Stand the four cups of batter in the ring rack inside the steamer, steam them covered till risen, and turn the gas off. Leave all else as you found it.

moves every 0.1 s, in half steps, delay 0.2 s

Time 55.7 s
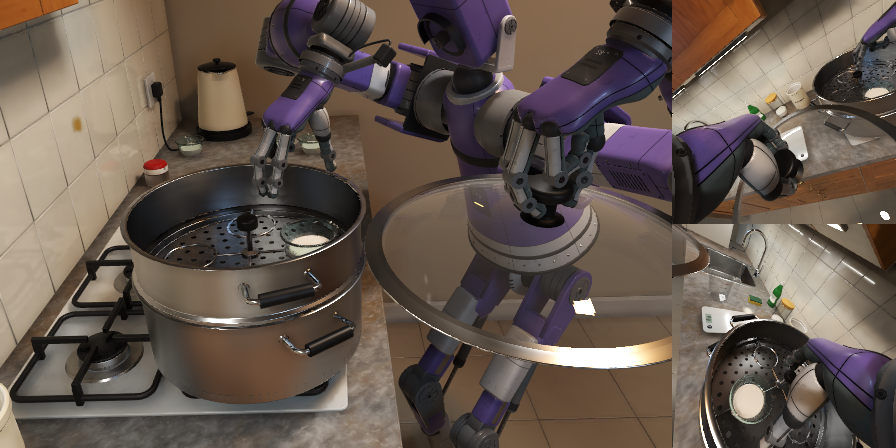C528 R483582448500600500425500434096t515488623i524605625m506606625r490540566e473555532 L546562374500600500596500527025t515475624i524433625m506438626r490457556e608571403

R452500604500524500500
R453500606500524500500
R453500606502524499500
R455502601502524499500e499492592
R452504604502524499500e504494599
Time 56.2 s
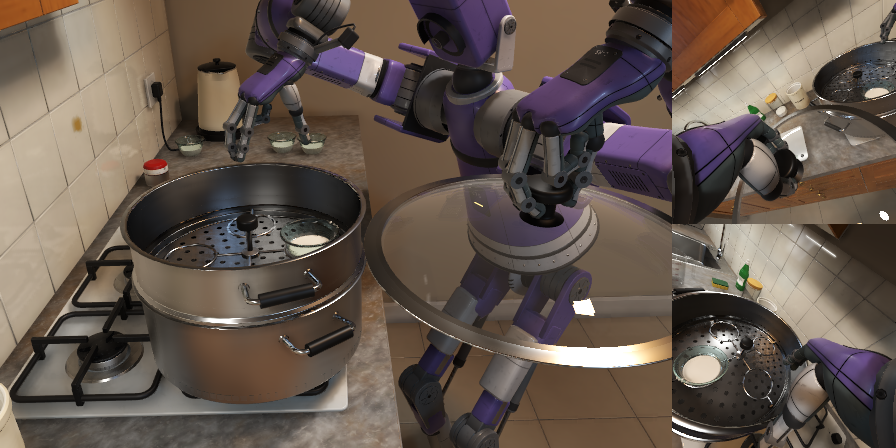C528 R472582471500600499414499449096t515488623i524606624m506606625r490540566e468557550 L546562374500600500596500527025t515475624i524433625m506438626r490457556e608571403

R454506603500524500500e506504592 Lt502487497i498509497
R454514603501524502500
R454522600501522502500
R456528599502522499500
R457530597502522499500
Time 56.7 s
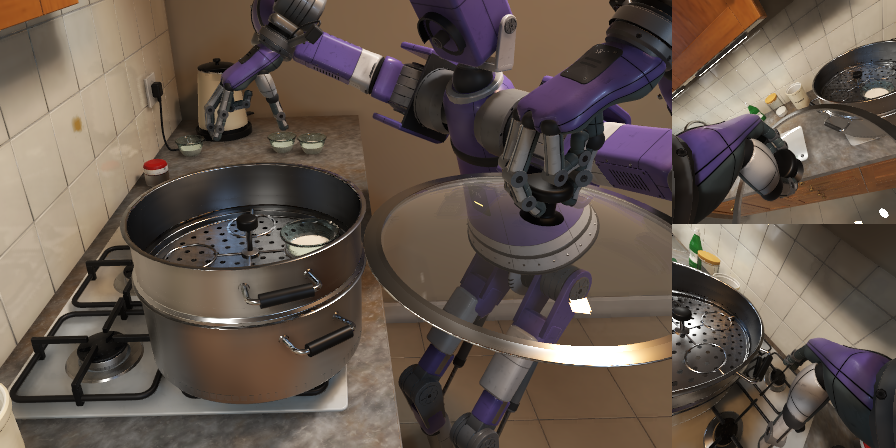C528 R459584498500600499405499469096t515488623i524606624m506606625r490540566e468558575 L546562374500600500596500527025t515475624i523434625m506438626r490457556e608570403

R456532599502524499500
R456532596500522500500
R454534600500524500500
R456532599501522502500
R457532597503522500500 Lt500487497i499507499
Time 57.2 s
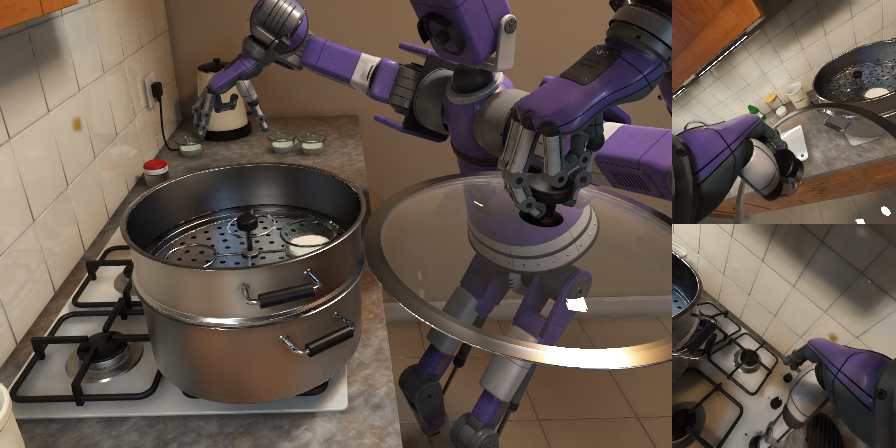C528 R447592523500600499401500489096t515488623i524606624m506606625r490540566e472568596 L546562374500600500596500527025t516475624i523434625m506438626r490457556e608571403

R456532596500522500500
R454534600500524500500
R456534599500524500500
R456534599501522502500
R456532596501522502500
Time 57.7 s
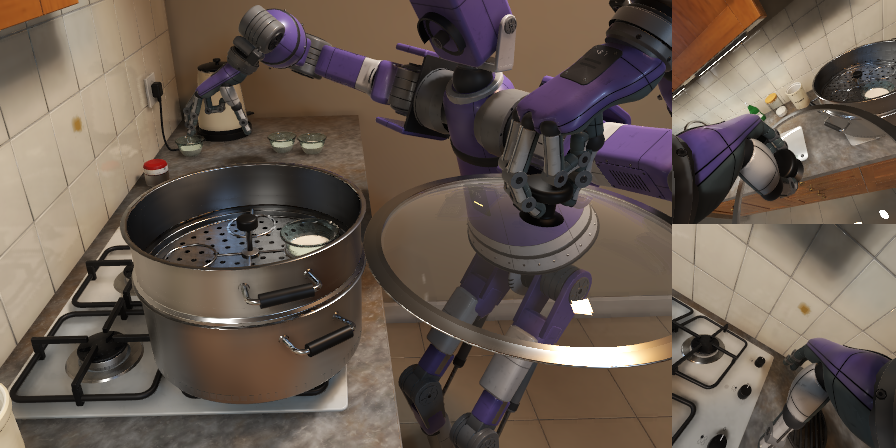C528 R435601549500600500400500510096t515488623i524606624m506606625r490540566e482578613 L546562374500600500596500527025t515475624i523433625m506438626r490457556e608571403

R456532599500522500500
R456534599500524500500
R454534600501524502500
R456534599501522502500
R457532597500522500500
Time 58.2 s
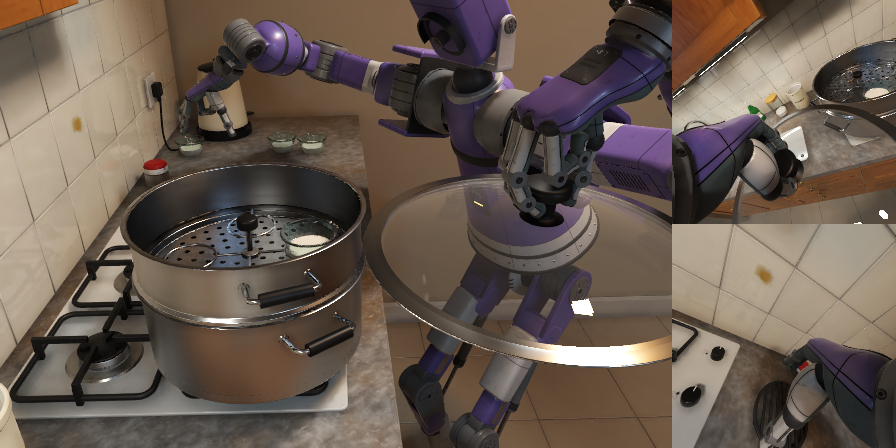C528 R423610574500600499404501530096t515488623i524606624m506606625r490540566e492584622 L546562374500600500596500527025t515475624i523433625m506438626r490457556e608571403

R456534599500524500500
R456532596501522502500
R456534599501522502500
R456534596501522502500 Lt499487497
R456534599501524502500
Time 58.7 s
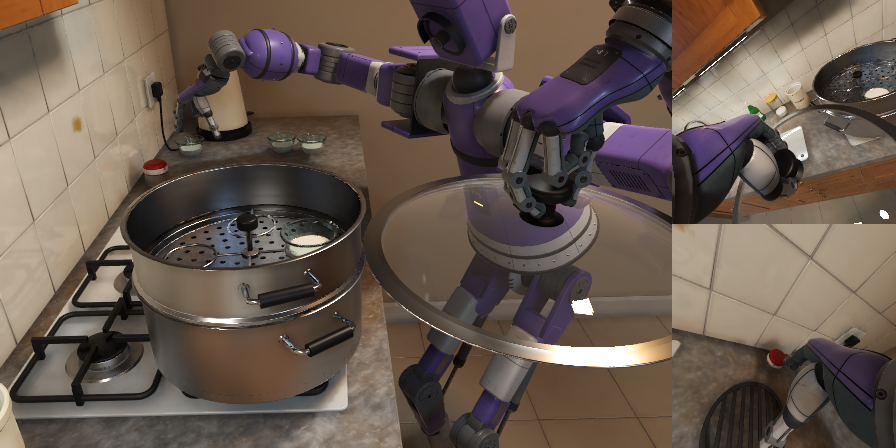C528 R411619599501600500412501548096t515488623i524606624m506606625r490540566e496586626 L546562374500600500596500527025t515475624i523433625m506438626r490457556e608571403

R456532596501522502500
R456532593500522500500
R459530583498520501500
R470522565500516503500
R479514545501510502500
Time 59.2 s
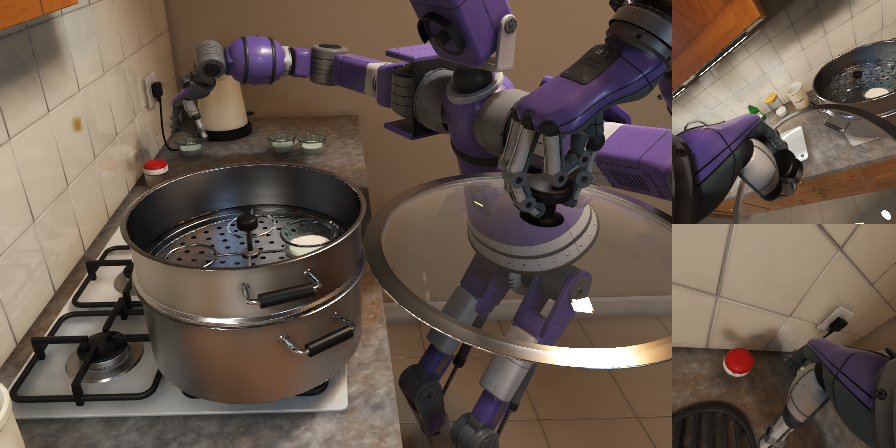C528 R400627624501600500424501565096t515488623i524606624m506606625r490540566e493586624 L546562374500600500596500527025t514475624i524433625m506438626r490457556e608571403

R488506520501504502500
R495502507
hold
hold
B499498500
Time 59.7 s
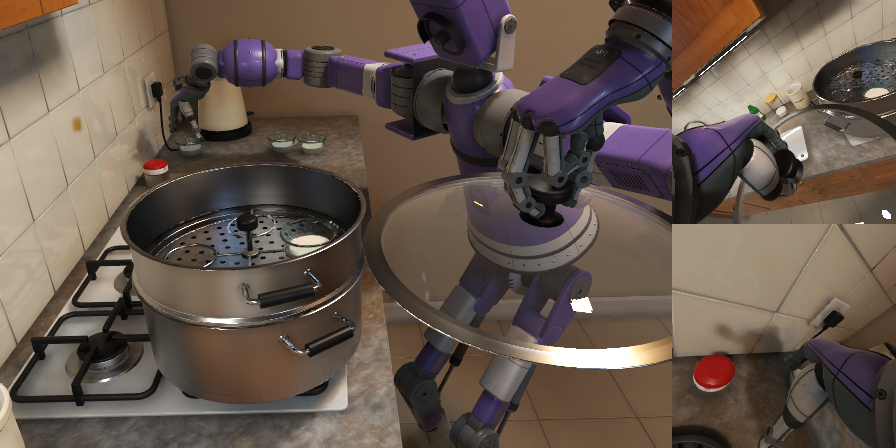C528 R396630632500600500428500570096t515488623i524606624m506606625r490540566e489586621 L546562374500600500596500527025t514475624i524433625m506438626r490457556e608571403

B496493500
B493486499
Lt502487497i499509498 B489478499
B486472498
B484468498
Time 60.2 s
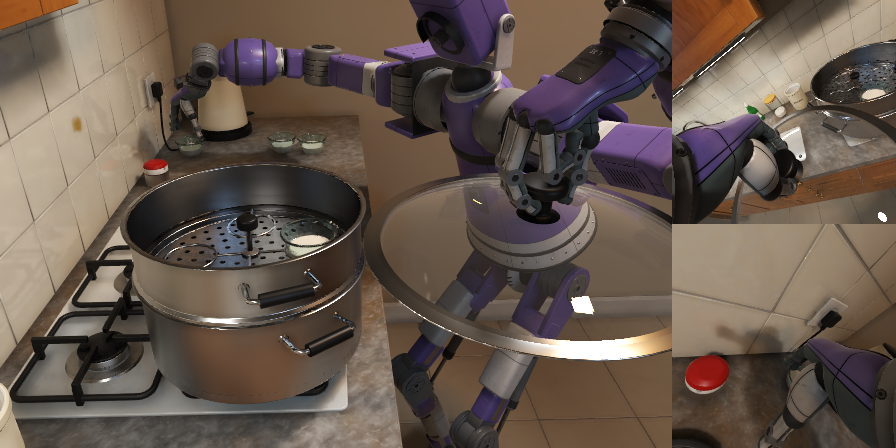C528 R396630636500600500428500570096t515488623i524606624m506606625r490540566e489586624 L546562377500600500596500527025t514475624i524433625m506438626r490457556e608571406

B483467498
B482466498
B484469498
B486473499
B489478499
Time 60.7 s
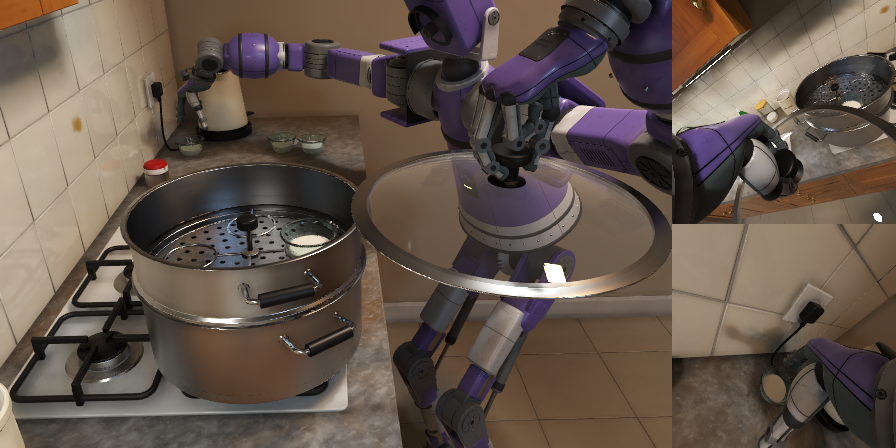C528 R396630657500600500429500570096t515488623i524606624m506606625r490540566e489586643 L544562397500600500597500526025t515475624i524433625m506438626r490457556e605570424

B492485499
B496492499
hold
hold
hold
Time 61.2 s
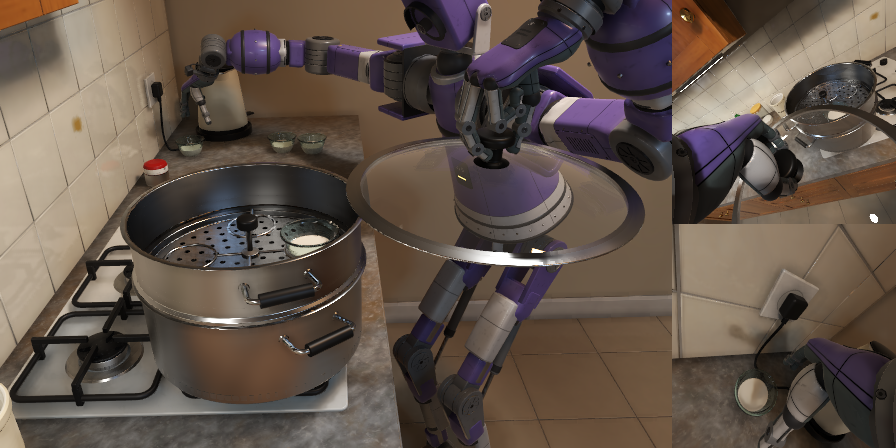C528 R395630667500600500429500570096t515488623i524606624m506606625r490540566e489586655 L543561408500600500597500526025t515475624i524433625m506438626r490457556e604571436

hold
hold
R493512501
R482524499
R470542498
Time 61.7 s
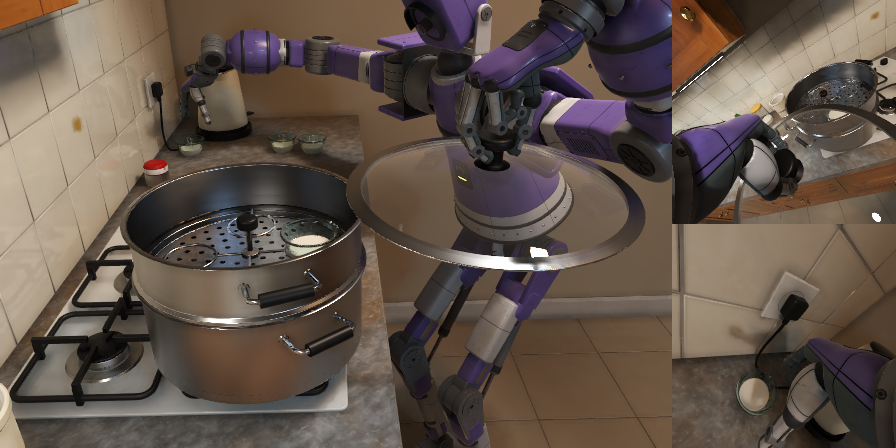C528 R395630667500600500429500570096t515488623i524606624m506606625r490540566e489586654 L543562407500600500597500526025t515475624i524433625m506438626r490457556e604571436

R466552499
R474560500
R488556501
R498548501
R501536502
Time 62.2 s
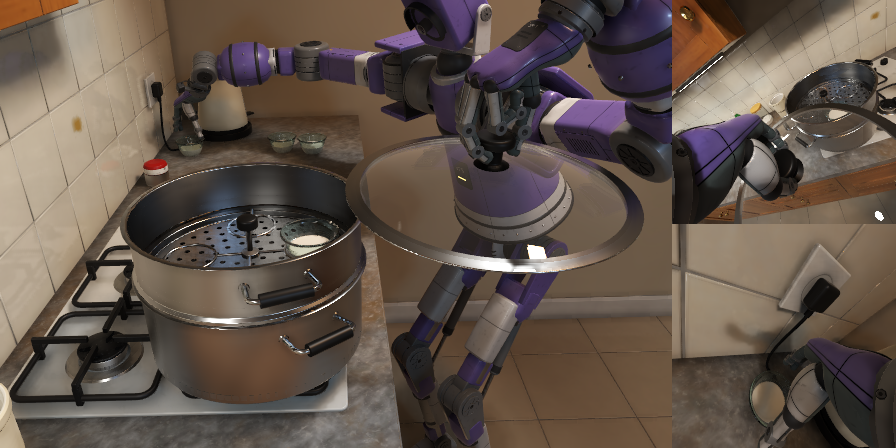C528 R388644666500600500429500570096t515488623i524606624m506606625r490540566e482589648 L542562407500600500597500526025t515475624i524433625m506438626r490457556e604571436

R501520502
hold
hold
Rt500507501i500497501m500497500
Rt500513501i500492501m500492500
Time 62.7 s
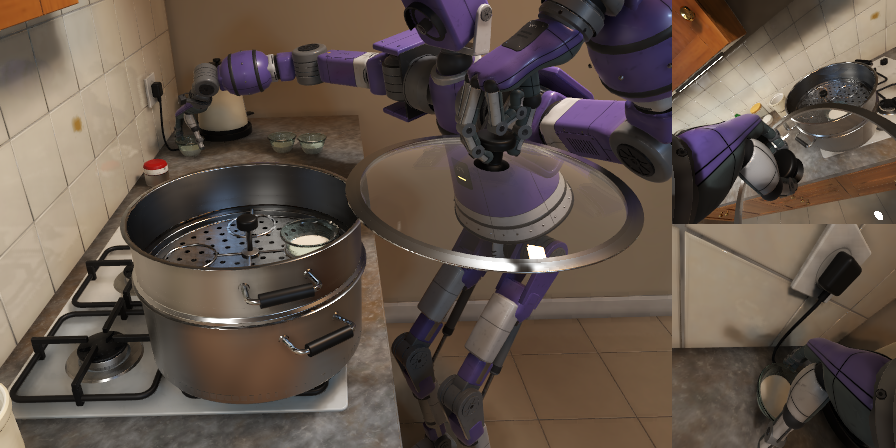C528 R389649666500600500429500570096t515488623i524606624m506606625r490540566e482591648 L542562407500600500597500526025t515475624i524433625m506438626r490457556e604570436

Rt500516501i500489501m500488500
Rt500513500i500488500m500488500
Rt500503500i500489500m500488500
Rt500503500i499500500m500498500
Rt500510501i499498501r500500499
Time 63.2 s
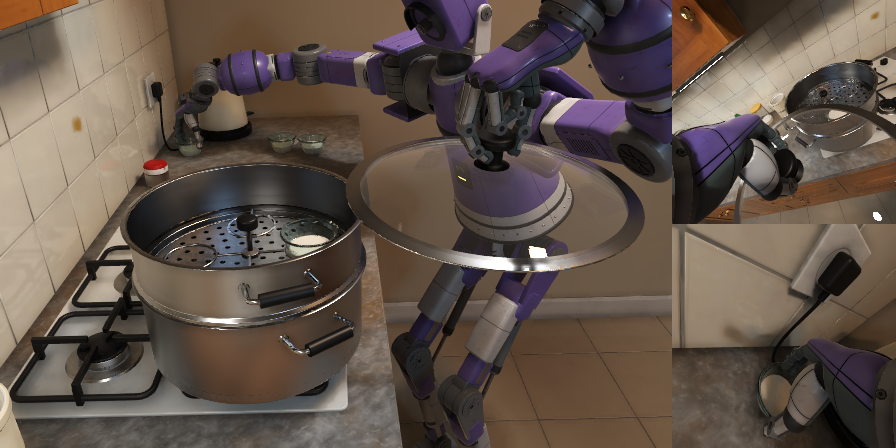C528 R389648666500600500429500570077t515502624i524595625m506593625r490540566e482591648 L542562407500600500597500526025t515475624i524433625m506438626r490457556e604571436

Rt501520500i499497501m500499500r500500497
Rt501522499i500491501m500494499
Rt501518499i500488501m500492499r500500497
R500500500i499487501m500491499r500500497
hold
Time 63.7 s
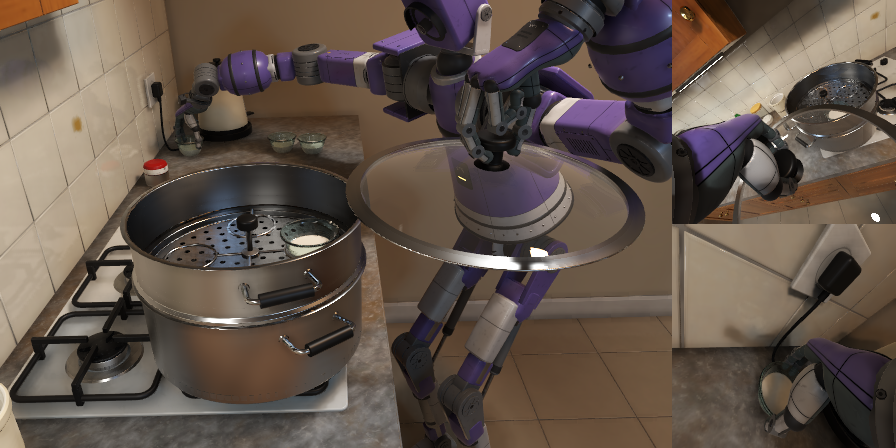C528 R389649666500600500429500570073t515507624i524597625m506593625r490540563e482591648 L542562407500600500597500526025t515475624i524433625m506438626r490457556e604571436

Rm500492500r500500497
hold
Rr500501497
hold
hold
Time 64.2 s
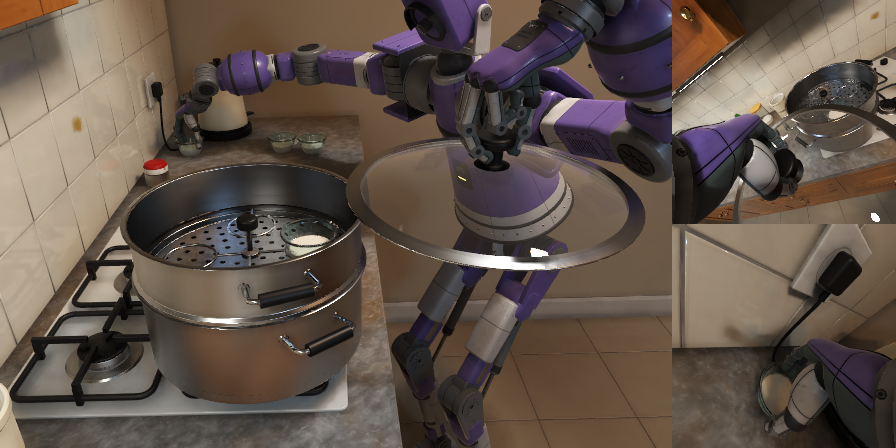C528 R389649666500600500429500570073t515506624i524595625m506592625r490540559e481591648 L542562407500600500597500526025t515475624i524433625m506438626r490457556e604570436

Rr500501498
hold
R500498500
Rr500502499
hold
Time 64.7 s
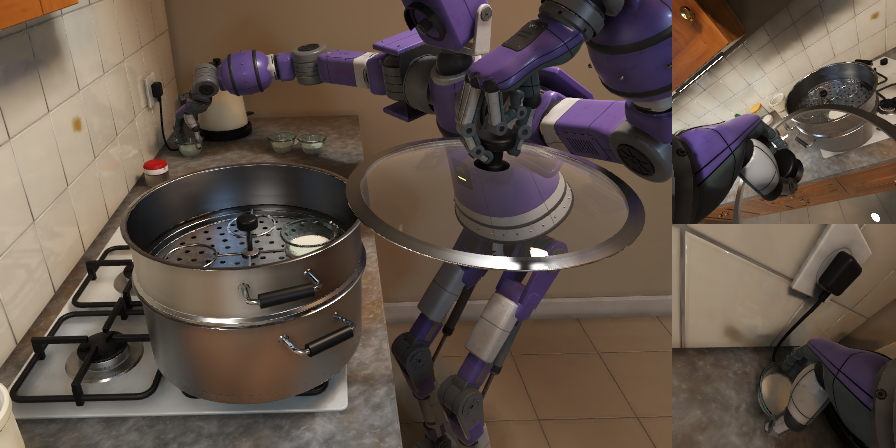C528 R389649666500600500429500570073t515506624i524595625m506592625r490542556e481591648 L542562407500600500597500526025t515475624i524433625m506438626r490457556e604570436

hold
R500486500
R502470499
R504448492
R510434477500496500500
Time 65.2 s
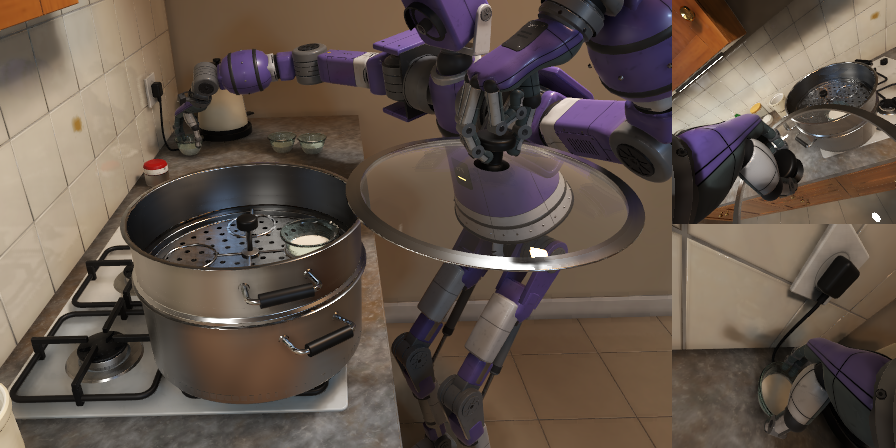C528 R388647666500600500429500570073t515506624i524595625m506592625r490543555e482590648 L542562407500600500597500526025t515475624i524433625m506438626r490457556e604571436

R519432450500486500500
R529442424500476500500
R535452406500472500500
R538460399499472498500
R536464398499472498500
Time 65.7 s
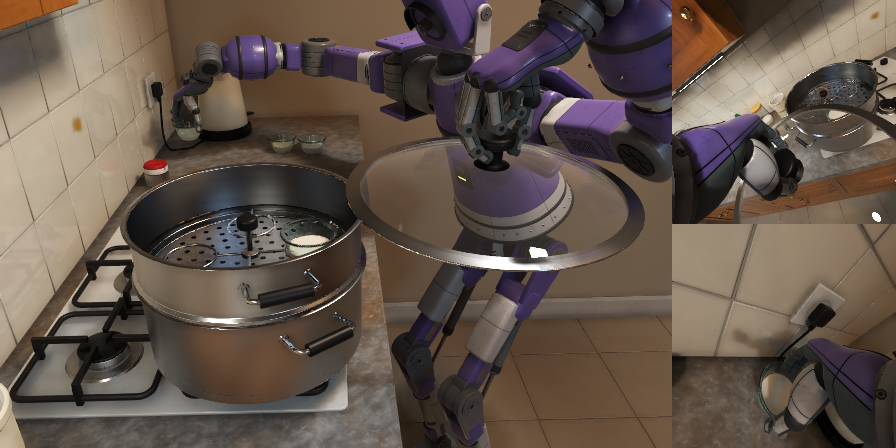C528 R393632653499600500421499562073t515506624i524595625m506592625r490543555e486587653 L542562407500600500597500526025t515475624i524433625m506438626r490457556e604570436

R536464398499472498500
R538464396499472498500
R538464396499472498500
R537466395499472498500
R536466398499472498500
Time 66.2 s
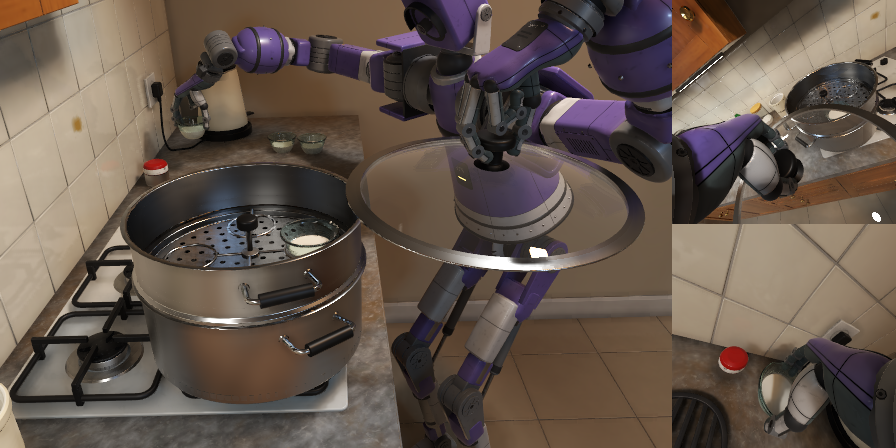C528 R403622627500600500409499540073t515506624i524595625m506592625r490543555e490586656 L542562407500600500597500526025t515475624i524433625m506438626r490457556e604570436

R535466399499472498500
R536464398499472498500e475492481
R538462396499472498500e471488477
R536464400499472498500e469488474
R536466398500472500500e465486469
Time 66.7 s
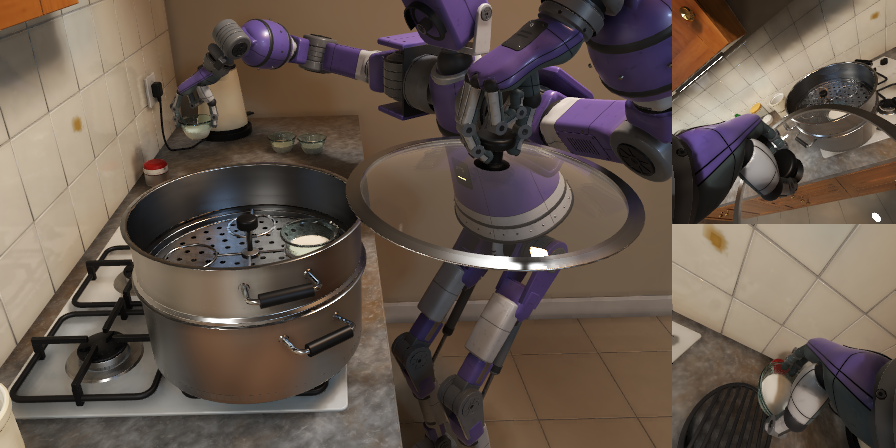C528 R413613600500600500401500516073t515506624i524595625m506592625r490543555e486585652 L542562407500600500597500526025t515475624i524433625m506438626r490457556e604570436

R536464400500472500500
R538462399499472498500
R536464400499474498500
R536464398498472501500
R536464400498472501500
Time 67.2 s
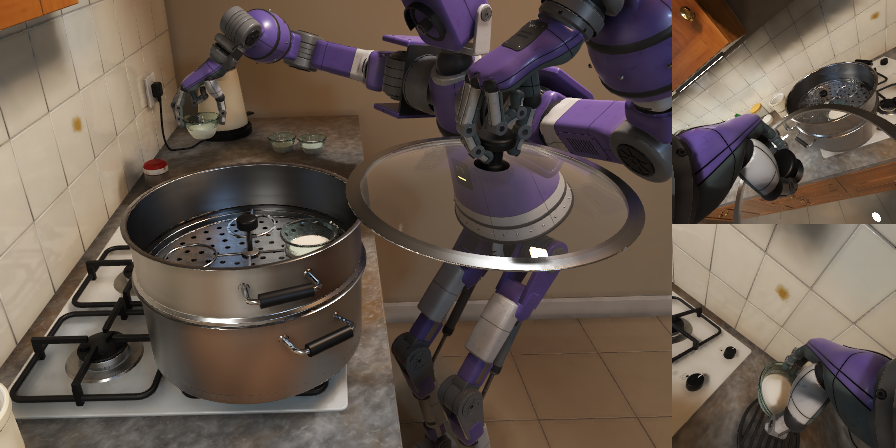C528 R423603573500600500400500491073t515506624i524595625m506592625r490543555e477581643 L542562407500600500597500526025t515475624i524433625m506438626r490457556e604570436

R536464400500472500500
R538464399500472500500
R536464400499474498500e470472429
R536462398499472498500e479468425
R538462396500472500500
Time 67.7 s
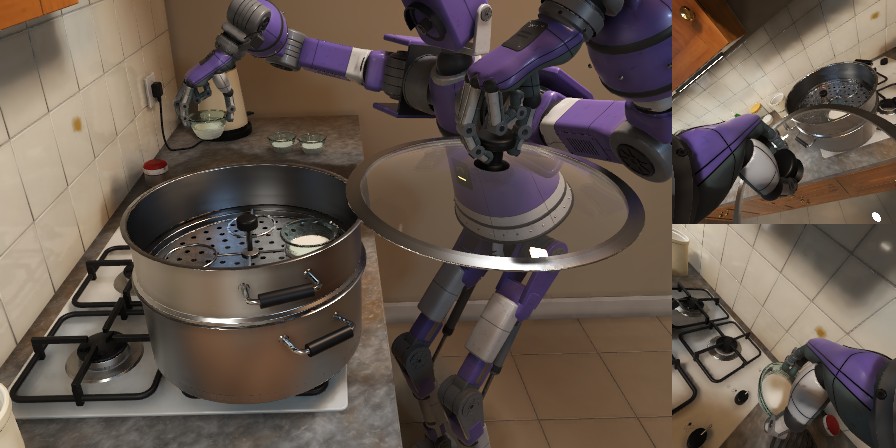C528 R432594547500600500406500467073t515506624i524595625m506592625r490543555e467576626 L542562407500600500597500526025t515475624i524433625m506438626r490457556e604570436

R538466399500472500500
R538462399498472501500
R537464402498474501500
R538462399498472501500
R536464398497472500500
